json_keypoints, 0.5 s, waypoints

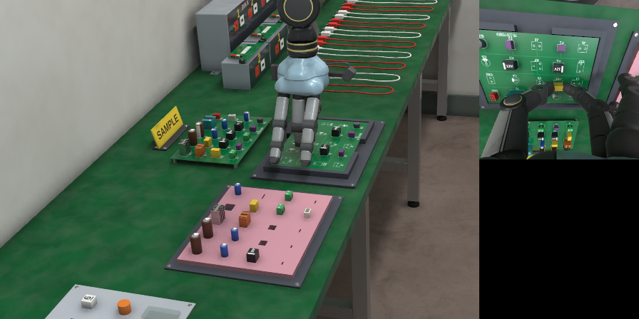R 593 50 37, -2 5 -100, -21 98 5, 14, tips 0 -21 176, 30 111 167, 0 17 178, -30 113 167. Camera -110 1329 736, 50 -74 -45, -85 -52 -9
{"arm": {"points": [595.2, 44.0, 156.7, 596.9, 33.4, 35.9, 589.8, 66.8, 37.8], "thumb": [0.0, -20.8, 175.6], "index": [30.3, 110.8, 167.0], "middle": [0.0, 16.6, 178.5], "ring": [-30.3, 113.2, 166.6]}}

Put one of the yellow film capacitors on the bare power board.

{"arm": {"points": [595.5, 44.1, 152.8, 595.6, 40.4, 32.4, 591.7, 60.0, 33.5], "thumb": [0.0, -17.2, 174.6], "index": [30.3, 110.9, 166.9], "middle": [0.0, 11.2, 176.2], "ring": [-30.3, 116.7, 163.8]}}
